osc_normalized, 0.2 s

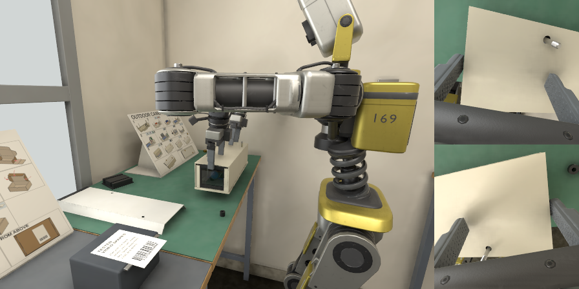R 427 -211 140, 7 20 -98, 17 -97 -19, 100. L 385 52 140, 13 -16 -98, 14 -97 18, 100. Base. Camera 49 733 368, 43 -87 -23, -90 -44 2

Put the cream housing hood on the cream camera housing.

[0.012, -0.042, 0.102, -0.004, 0.010, -0.020, -0.82, -0.008, 0.039, 0.108, 0.000, 0.000, 0.000, -0.82, 0.000, 0.000, 0.000]
